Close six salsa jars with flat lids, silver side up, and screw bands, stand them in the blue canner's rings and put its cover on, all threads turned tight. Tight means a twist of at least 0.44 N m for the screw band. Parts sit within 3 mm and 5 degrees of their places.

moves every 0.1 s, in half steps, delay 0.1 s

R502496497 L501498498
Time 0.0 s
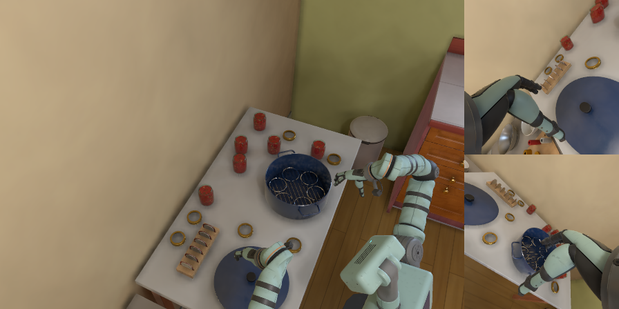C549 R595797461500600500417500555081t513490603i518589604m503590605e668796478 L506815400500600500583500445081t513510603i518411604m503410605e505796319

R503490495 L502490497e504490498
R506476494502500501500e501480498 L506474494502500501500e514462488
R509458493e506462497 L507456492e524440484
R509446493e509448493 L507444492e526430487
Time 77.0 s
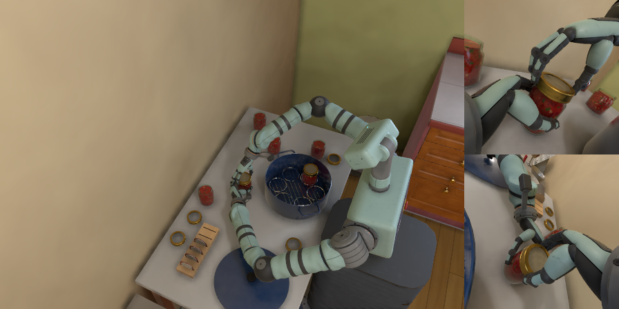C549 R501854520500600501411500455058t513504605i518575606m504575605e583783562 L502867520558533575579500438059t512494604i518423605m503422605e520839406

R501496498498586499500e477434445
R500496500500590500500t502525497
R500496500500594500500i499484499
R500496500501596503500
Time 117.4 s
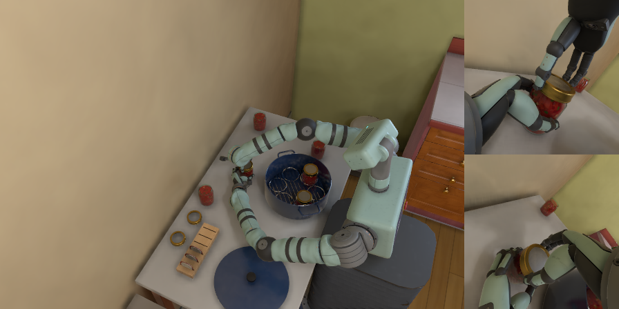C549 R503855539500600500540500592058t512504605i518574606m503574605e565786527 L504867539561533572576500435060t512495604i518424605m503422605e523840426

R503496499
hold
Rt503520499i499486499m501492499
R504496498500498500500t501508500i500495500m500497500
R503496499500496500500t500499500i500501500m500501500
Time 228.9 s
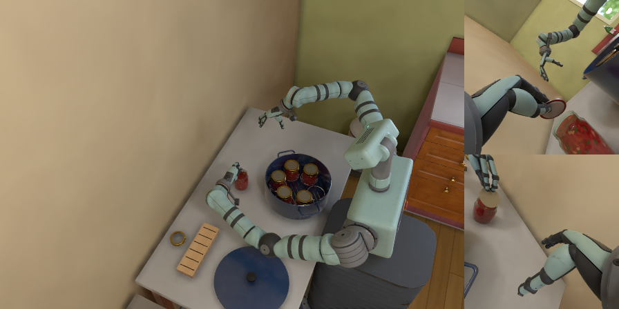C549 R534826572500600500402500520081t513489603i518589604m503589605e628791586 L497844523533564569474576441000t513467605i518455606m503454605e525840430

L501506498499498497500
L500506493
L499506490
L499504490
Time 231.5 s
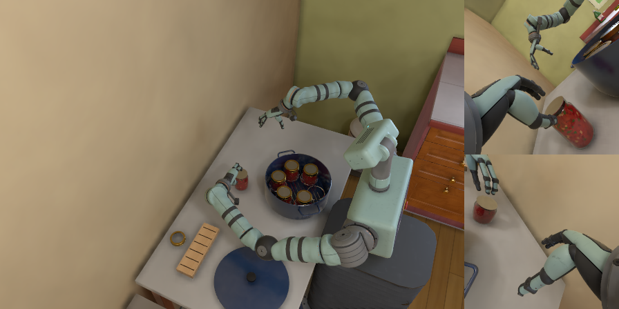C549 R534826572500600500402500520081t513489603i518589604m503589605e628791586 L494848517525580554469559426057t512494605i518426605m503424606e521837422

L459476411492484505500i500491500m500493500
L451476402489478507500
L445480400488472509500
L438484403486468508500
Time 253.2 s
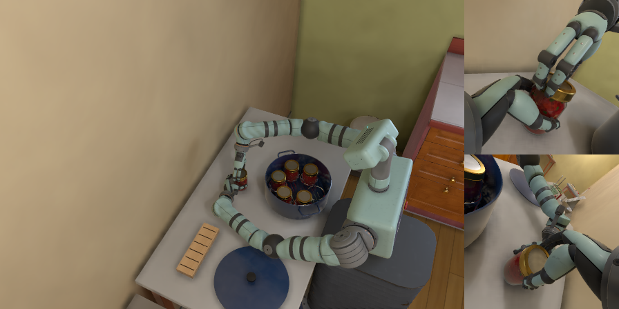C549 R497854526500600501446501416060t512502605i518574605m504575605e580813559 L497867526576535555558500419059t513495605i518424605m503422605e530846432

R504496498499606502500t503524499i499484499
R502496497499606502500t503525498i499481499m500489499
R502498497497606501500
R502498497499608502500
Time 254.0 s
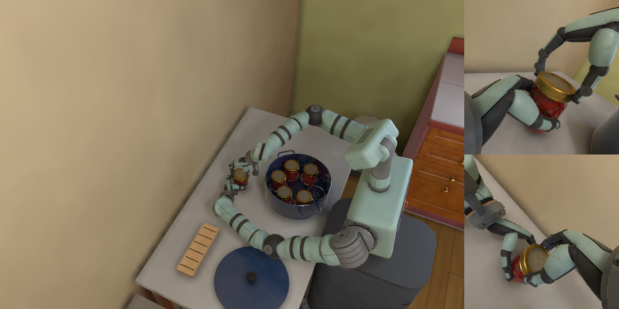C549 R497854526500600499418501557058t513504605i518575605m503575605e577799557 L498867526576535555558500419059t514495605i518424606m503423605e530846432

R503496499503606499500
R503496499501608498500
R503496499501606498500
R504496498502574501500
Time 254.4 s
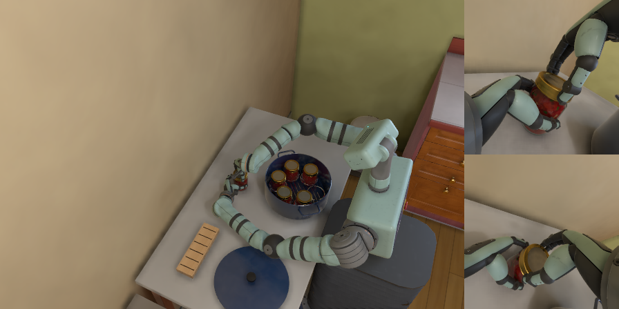C549 R497854526500600499484501599058t515503605i518574605m503574605e567796537 L498867526576535555558500419059t514495605i518424606m503423605e530846432

R505496496502532501500t500525498m500491499
R505494499
hold
Rt499523498i499484499m501492499
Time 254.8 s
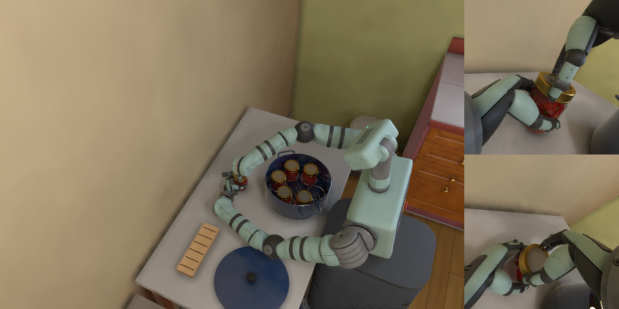C549 R497854526499600500498500600058t515503605i518574605m503574605e565797533 L498867526576535555558500419059t514495605i518424606m503423605e530846432

R504496498t500510500i500493500m500496500 Lt501475497
R504496498500498500500t500499500i500501500m499500500
R504496498500494500500m500501500
R504496498500490500500t500498500i500501500m500502500
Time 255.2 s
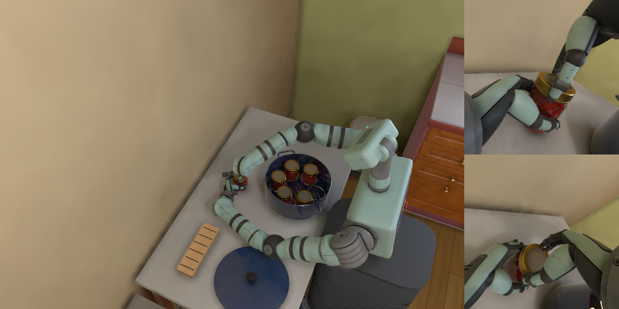C549 R497854526499600500495500600062t515502605i518576605m503576605e566796534 L497867526576535555558500419059t513495605i518424606m503423605e530846432

R505496499500482500500t500498500i500501500m500502500
R504496500500470500500t500496500i500503500m500503500
R503496499500444500500t499493500i500508500m500507500
R503496499500416500500t498495500
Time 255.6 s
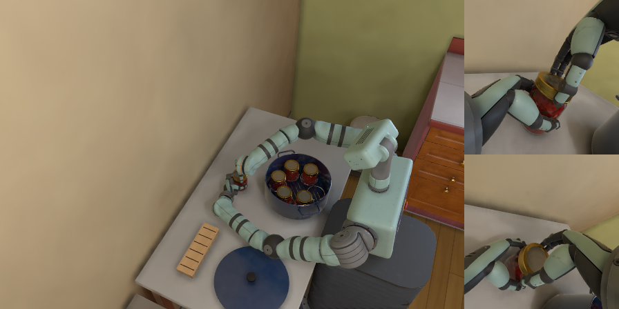C549 R497854525500600500477500597068t515498605i518579605m503578605e567796537 L497867526576535555558500419059t513495605i518424606m503423605e530846432

R504496500500400500500i500503500
R504498500500396500500
R503498499500394500500t499500500
R503496499500394500500e550524562
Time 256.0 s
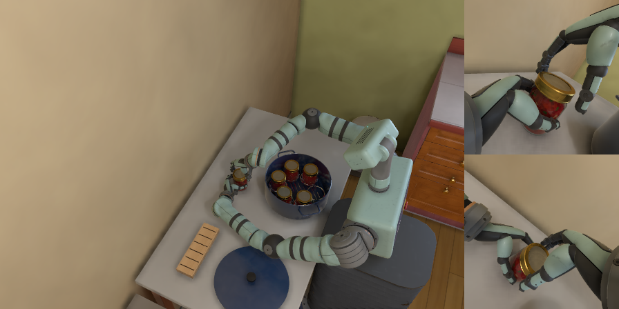C549 R497854525500600501412500547077t513494605i518584605m503584605e578801559 L497867526576535555558500419059t513495605i518424606m503423605e530846432

R504496500497396501500
R503498499497396501500
R502498501500394500500
R501496503500394500500
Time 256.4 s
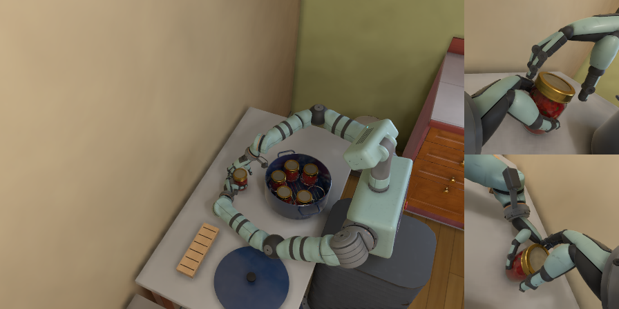C549 R498854525500600501405501469077t513494605i518584605m503584605e585806566 L497867526576535555558500419059t513495605i518424606m503423605e530846432

R501496503497396501500
R501498498497396501500
R502498497500398500500
R502496497502406501500
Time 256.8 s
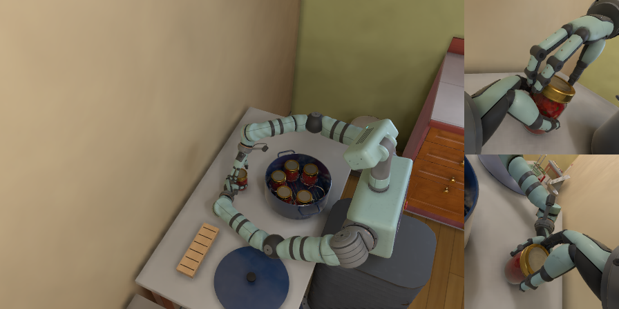C549 R497854526500600500454500411077t513494605i518584605m503584605e578813557 L497867526576535555558500419059t513495605i518424606m503423605e530846432

R504496498502424501500
R505496496502460501500
R506496497
hold
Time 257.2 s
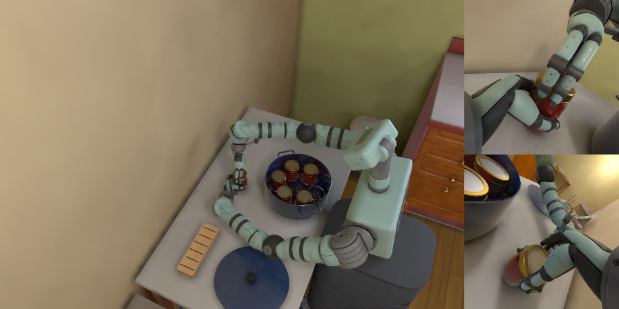C549 R497854525499600499487499401077t513494605i518584605m503584605e571810545 L497867526576535555558500419059t513495605i518424606m503423605e530846432

hold
R504496500500500500500
Rt500501500i500498500m500498500 Lt502473496i500519499m500509499
R504496498500502500500t500507500i500492500m500493500 Lt503460491i499527497m500513499
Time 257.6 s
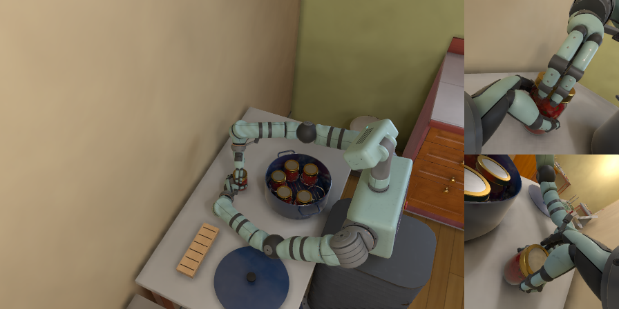C549 R497854526499600500487499401077t513494605i518584605m503584605e571810545 L497867526576535555558500419059t513495605i518424606m503423605e530846432

R503496499500508500500t500512500i500487500m500488500 Lt504459489i499528496m500514498
R504498500500518500500t500511500i500488500m500488500 Lt504457488i499531495m500517498
R504498500500532500500i500499500m500495500
R504498500500558500500t501511500i499492500
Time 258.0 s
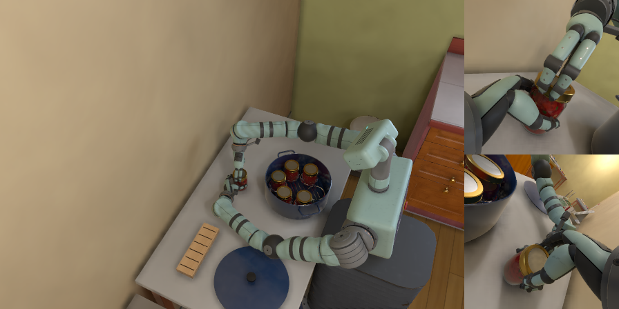C549 R497854526500600500473500404060t512502605i518575605m503575605e574812550 L497867526576535555558500419058t513494605i518424605m503423605e530846432

R504498500500586500500t502528498i499482499m501492499e553498575 Lt503461490i499528496m501516498
R504498500500598500500t504542491i499471495m501485497 Lt503464492i500526497m501514498
R503498499499602502500 Lt502467494i500523498m500513499
R501498498499602502500t504542489i498470494m500483497 Lt502469495i499522498m500512499
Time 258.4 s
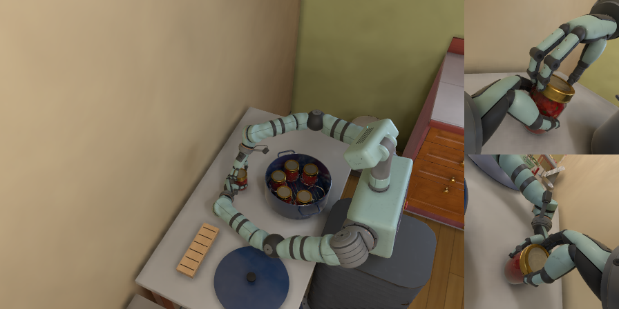C549 R497854526500600501418500443057t513505605i519574605m504575605e584808565 L498867526576535555558500419059t513494605i518424606m503423605e530846432

R502498497499602502500 Lt502471495i499521498
R501498498499602502500 Li499522498
R501498498500602500500 Lt502468494i499523498m500513498
R502498501500602500500 Lt503466493i499525497
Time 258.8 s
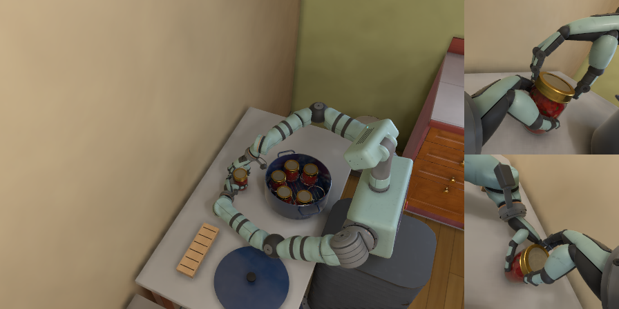C549 R497854526500600500401500516057t513505605i518574605m503575605e582799563 L498867526576535555558500419059t513495604i518424605m503423605e530846432

R502496501500602500500 Lt503465493m500514498
R503496499502588501500t503538491i499472495m501485497
R501498498502570501500t503536493i499475497m501486498 Lm500513498
R503498499500562500500t505532494i498477497m500487498 Lt502466493
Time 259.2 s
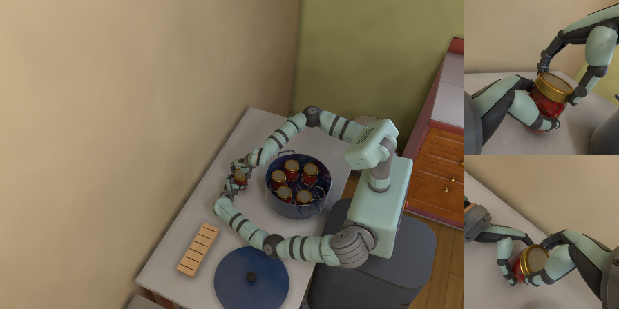C549 R497854525499600499431500572057t508505604i520573605m504575605e574796552 L498867526577535554558500418058t513494604i518424605m503423605e530845432

R503498502500560500500t509529496i497480498
R503498502501548498500t513527497i496482498m498488499
R503498499500500500500t517526498i496484499 L503496499500500500500
Rt519527498
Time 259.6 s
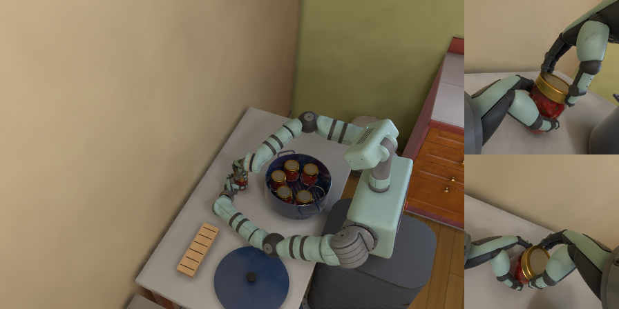C549 R496854525499600500449500586057t504504604i520572605m505575605e571795546 L498867526578535552556500417058t512495604i518425605m503423605e529844433

R505496503t519528497i496484498
Rt517528497m498489499 L503496499t505467494i499523498
R503496499
Rt517529496i496483498 Lt505468495i499522498m500512499
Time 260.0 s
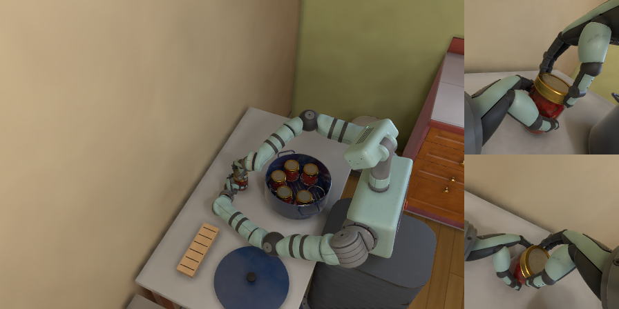C549 R497854525499600499446500584057t508503604i520572605m504574605e571795547 L498867526578535552555499417058t512495604i518425605m503423605e529844433

Rt517534494i497480497m499488498 Lt502484499i499511500m500506500
Rt518533495i497481497 L499496497t499500500i499500500m500500499
Rt518531496i497482498m499489499 L487494490t500501500i500499500m500499500
Rt511530496i497482498m499491499 L469494477t501501500i500498500m500498500
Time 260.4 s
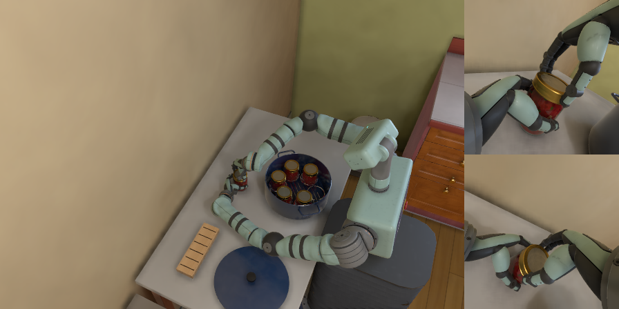C549 R497854526499600499446500584056t523503605i518573605m503572605e571795547 L497867525578535552556500417062t511497604i518423605m503422605e529844433

R503484499500502500500t500528496m500494499 L457492466497500510500t501501500i500498500m500498500
R503462499500496500500t491526497 L454488459490506524500t500502500i500498500m500497500
R508432498500482500500t489526497i501482498 L466484455486514540500t500510500i500492500m500492500
R516402496500466500500t490526497 L487480451480518553500t501509500m500492500
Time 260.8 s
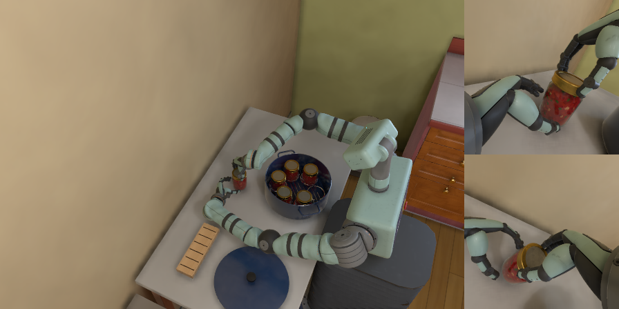C549 R497847526499600499442500581056t523504605i516573605m502572605e573791549 L487866517573551546551504414072t511502604i518418606m503417606e524837431

R529390494500452500500t493526497m502494499 L503478444476522560500t501505500i499497500m500496500
R544394489500440500500t495526497i500482498m502493499 L511480434478524561500i499502500m500501500
R556408484500432500500 L514480425479526560500
R566424483500430500500 L519480412480528558500
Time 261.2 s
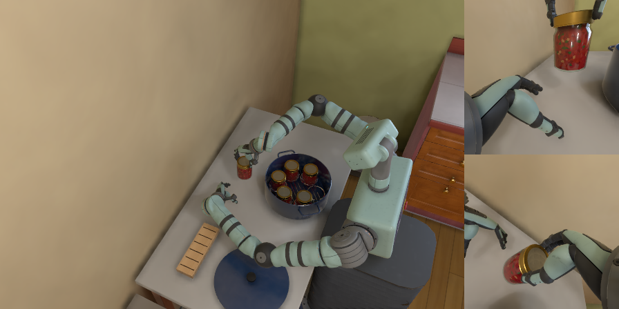C549 R505826523499600499413499550057t516504605i517573605m503574605e583783561 L488863502547585523533508406079t512507604i518416606m503414605e520838415

R574438481500430500500 L522480399483528553500t500499500i500499500
R582452479499430497500 L526480392485528545500
R593464476499430497500 L527480386488528537500
R602472472498430499500t498526497m501491499 L527480386492526530500
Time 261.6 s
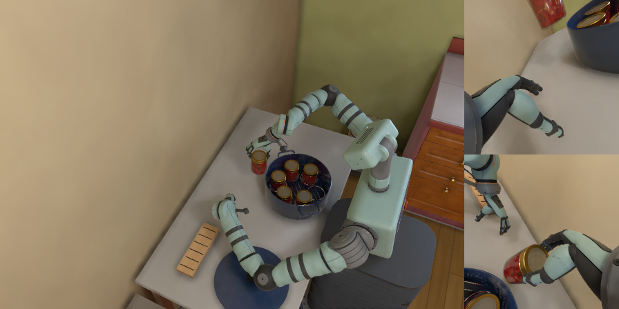C549 R523816519499600499400499499057t515504605i517573605m503574605e598783573 L492860479516598506511504401078t512506604i518415606m503415606e521837392

R610482472500430500500 L527480386494526522500
R615490470501432498500 L527482386495524516500
R615496470499432497500 L526482385496524511500
R611498470499430497500 L524484384496524507500
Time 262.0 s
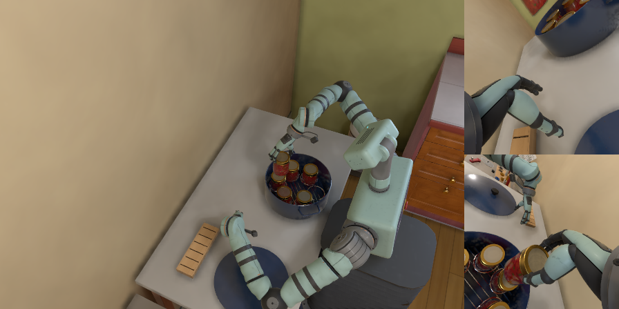C549 R547814513499600500414499449057t513504605i518573605m503574605e612786582 L497857454502600501492501400078t512506604i518415606m503415606e527833370

R602502472499430497500 L522486383498526503500
R594504474499430497500 L521488382499526502500
R586506476499430497500 L519492388500526500500e549478436
R579508479499430497500 L516496394499528497500
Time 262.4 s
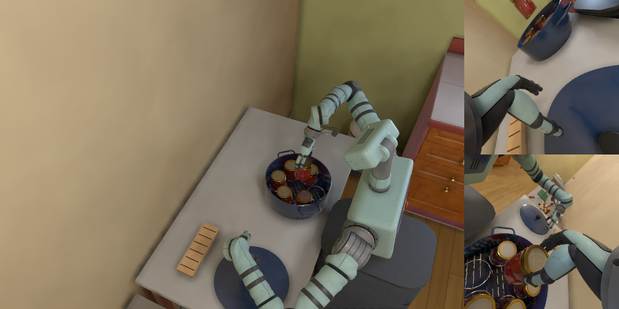C549 R568816508499600500451500413057t513503605i518573605m503574605e620791585 L502855429498600500473500404078t512506604i518415606m503415606e538827352

R566512483499434497500 L514502406499522497500
R550514485499440497500 L511510423499510497500
R536516491499458497500 L508514447499504497500
R520516493499480497500 L503516472
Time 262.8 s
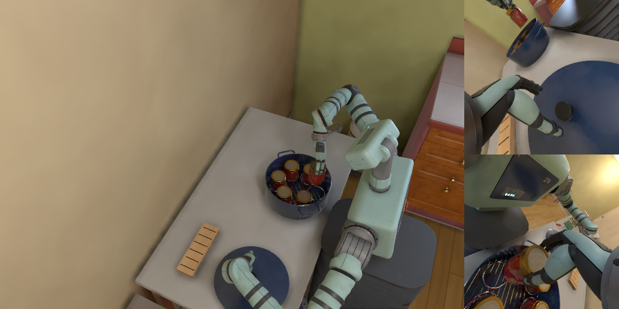C549 R579820505499600500491500400057t513504605i518573605m503574605e619796585 L504857412500600500463500407078t512506604i518415606m503415606e547824344

R511512497498492499500i500483499 L502512489
L502504497
hold
hold
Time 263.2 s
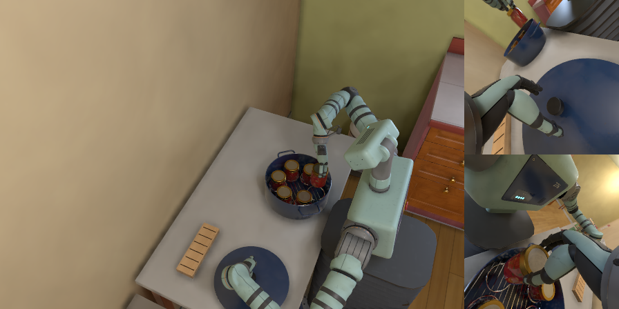C549 R580822505500600499494499400057t513504605i519573605m503574605e619798585 L504859411500600500463500407078t512506604i518415606m503415606e548825344

hold
hold
R500496500 L502498501
hold
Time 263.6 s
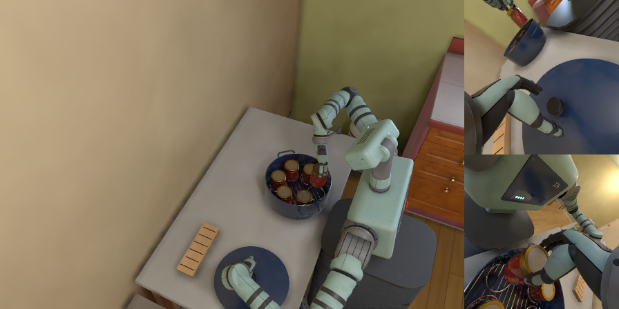C549 R579822505500600499494499400057t513504605i519573605m503574605e619798585 L504859411500600500463500407078t512506604i518415606m503415606e548825344

R502496501
L502496501
hold
hold
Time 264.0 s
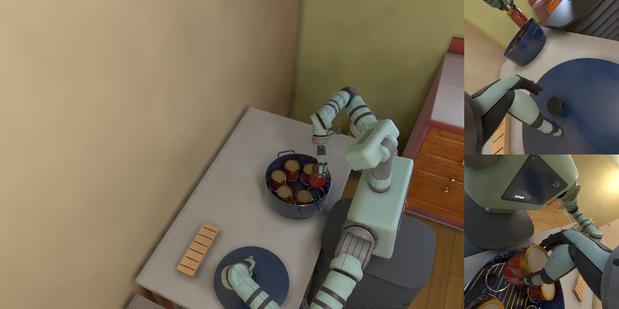C549 R579822505500600499494499400057t513504605i519573605m503574605e619798585 L504859411500600500463500407078t512506604i518415606m503415606e548825344

L504500500t500499500
L507516500t500493500i500505500m500505500
Rt502526497i498483498 L511534502t500488500i500511500m500511500
L511540502499500502500t500488500i500510500m500511500
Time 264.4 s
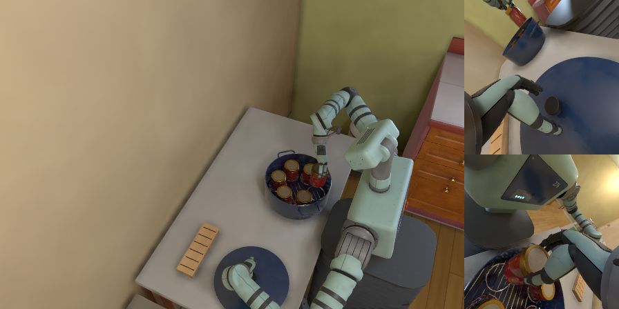C549 R579822505500600499494499400057t513504605i519573605m503574605e619798585 L505864411500600500463500407066t513499605i517421606m503420606e549828344

L512534500t500488500i500509500m500511500
L509518501t500487500i500510500m500512500
L504504500t500487500i500510500m500512500
Lt500489500i500510500m500513500
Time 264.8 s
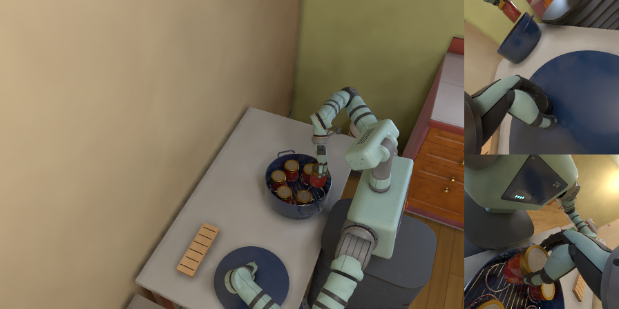C549 R579822505500600499494499400057t513504605i518573605m503574605e619798585 L506869411500600500463500407037t512484605i517434606m503435606e550831345

Lt500490500i500512500m500513500
Lt500503500i500514500m500513500
Lt501497499i500503499m500500499
Lt502480494i500511496m500502497
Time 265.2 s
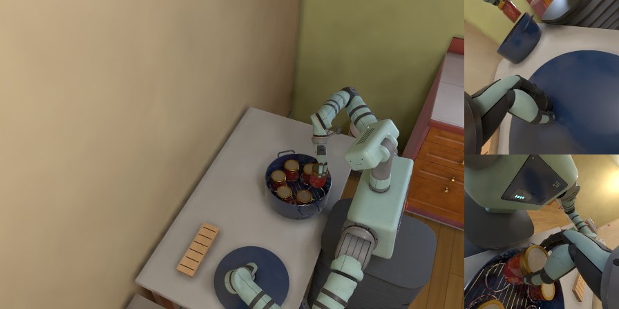C549 R579822505500600499494499400057t513504605i518573605m503574605e619798585 L506869411500600500463500407026t512483605i518443607m503447606e550831344

Lt504463485i499517492m500505496
R503498499 Lt505461481i499523490m501510495
R503516502 Lt504465483i499524490
R507540504 Lt505465482i499526489m501513495
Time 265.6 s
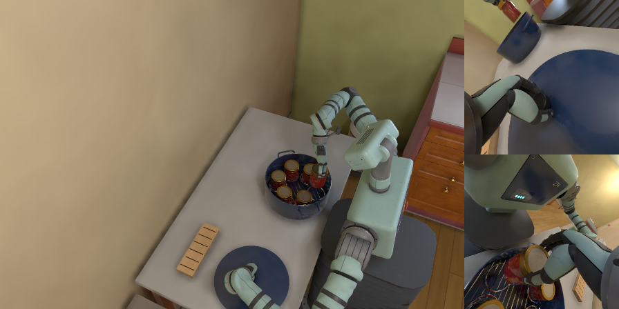C549 R579823505500600500494500400057t513504605i518573605m503574605e619798585 L506869411500600500463500407019t513476603i518443605m504446604e551831345

R509560505501500498500
R509570505
R507570504
R507564504
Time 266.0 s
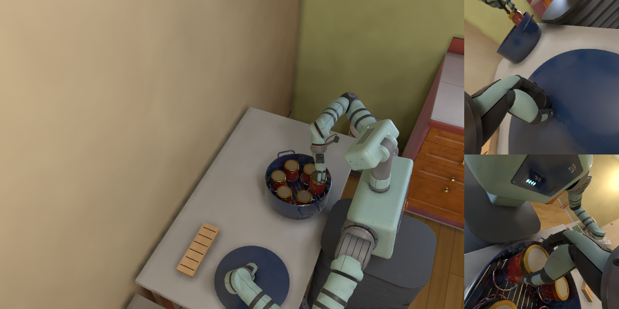C549 R580840506501600500494500400057t513504605i518573605m503574605e622809586 L506869411500600500463500407018t513476603i520444605m504446604e551831345

R505552503
R505540503e509538496
R505528503
R505518503
